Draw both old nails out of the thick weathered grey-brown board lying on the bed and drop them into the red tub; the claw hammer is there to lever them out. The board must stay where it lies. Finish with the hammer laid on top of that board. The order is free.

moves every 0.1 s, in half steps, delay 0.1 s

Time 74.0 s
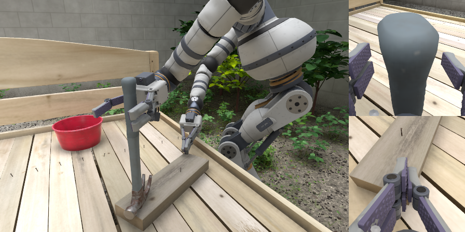C519 R507593435477546414403500525000e541532539 L467537359447522418416500554090e534474377

L503534516507536492500
L503534516507536494500
L502536518507536494500
L503536516507536494500
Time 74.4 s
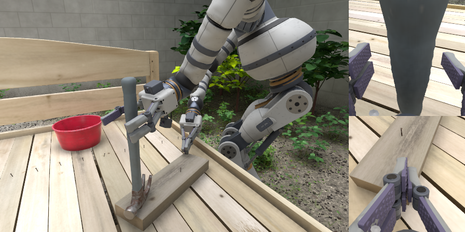C519 R507593435477546414403500525000e541532539 L468543362429528435433500574090e535469378

L503536514507534494500
L505536510505534491500
L506536507504534491500
L507536505504534491500
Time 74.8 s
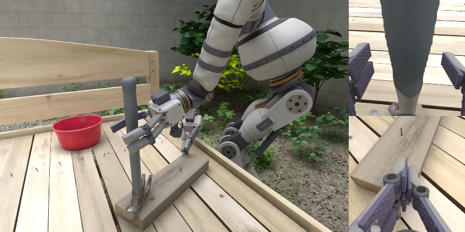C519 R507593435477546414403500525000e541532539 L469551365417533456453500588090e536468378

L509536505504534491500
L508536507504536491500
L506536507504536491500
L507538505502534490500
